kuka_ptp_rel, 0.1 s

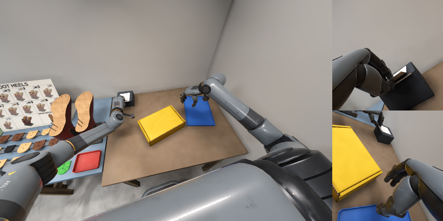R joints 5 53 -8 115 63 -68 -13, 533 -296 163, -1 0 -100, 78 63 -1, 52, tips 17 13 124, 27 81 125, 6 82 125, -16 81 121. L joints 47 35 -80 58 -53 -40 136, 743 112 91, 70 -5 -71, -71 6 -70, 0, tips 17 -39 123, 24 -55 124, 6 -55 124, -13 -52 121. Torso joints 714. Base. Head -17 52. Camera 123 -22 682, 59 -18 -78, -30 -95 0

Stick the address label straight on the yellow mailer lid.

R: PTP_REL {A1 0.06, A2 -0.10, A3 -0.17, A4 -0.21, A5 -0.10, A6 0.12, A7 -0.09}
R: GRIP(52.4)
L: PTP_REL {A1 0.74, A2 1.63, A3 -0.37, A4 2.81, A5 2.41, A6 -0.57, A7 -1.93}
L: SET_ring({ring_x 0.2, ring_y -1.1, ring_z 1.0})
SET_torso({t1 1.3})
